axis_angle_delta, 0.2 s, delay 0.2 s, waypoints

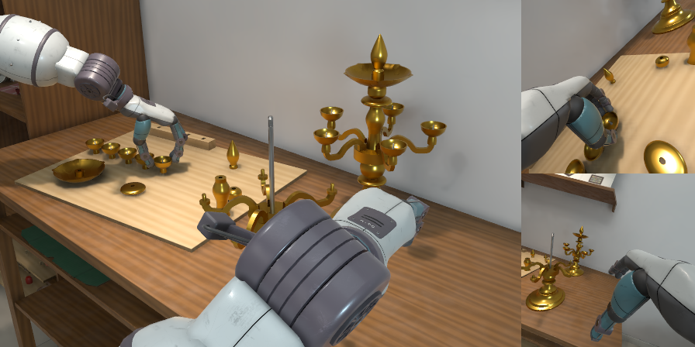R 603 -497 277, 29 43 -86, 88 23 41, 119, tips 21 -14 152, 30 130 154, 6 130 155. L 719 410 56, 5 0 -100, -100 9 -5, 42, tips 21 -27 153, 34 -88 155, 9 -90 154. Base. Camera 236 -939 664, 44 79 -42, 86 -50 -3

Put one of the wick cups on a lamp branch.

right position: 0.0 0.0 0.0; thumb: 0.0 0.0 0.0; index: 0.0 0.0 0.0
left position: 0.0 0.0 1.7; rotation: -0.50 0.53 -0.69 0.8; gripper: 2.7; thumb: 0.1 -1.0 -0.2; index: -0.1 0.7 -0.1; middle: 0.0 0.4 -0.1
base: 0.0 0.0 0.0
